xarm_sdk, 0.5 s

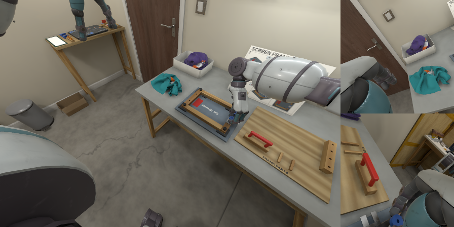R 691 -87 83, 0 0 -100, -92 -40 0, 16, tips 21 39 153, 34 76 154, 9 75 155. L 541 517 445, 0 0 -100, -100 0 0, 119, tips 21 13 152, 30 -130 154, 6 -130 154. Base. Camera 198 34 601, 55 29 -78, 46 -89 0
right.set_servo_cartesian([691.1, -86.7, 82.6, -179.9, 0.1, -66.6])
right.set_gripper_position(115)
right.move_thumb(21.4, 38.7, 153.2)
right.move_index(33.6, 75.5, 154.2)
right.move_middle(8.6, 74.9, 155.0)
left.set_servo_cartesian([541.2, 516.7, 445.5, -180.0, 0.0, -90.0])
left.set_gripper_position(850)
left.move_thumb(21.4, 13.5, 151.9)
left.move_index(29.9, -129.6, 153.6)
left.move_middle(5.7, -130.1, 154.5)
base.move(0.0, 0.0, 0.0)

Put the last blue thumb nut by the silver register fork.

right.set_servo_cartesian([691.3, -87.4, 72.4, -179.9, 0.1, -66.7])
right.set_gripper_position(8)
right.move_thumb(22.2, 50.5, 150.1)
right.move_index(32.8, 70.7, 153.4)
right.move_middle(8.3, 68.1, 152.2)
left.set_servo_cartesian([540.8, 517.2, 445.5, -179.9, 0.0, -90.0])
base.move(0.2, 0.2, 0.0)
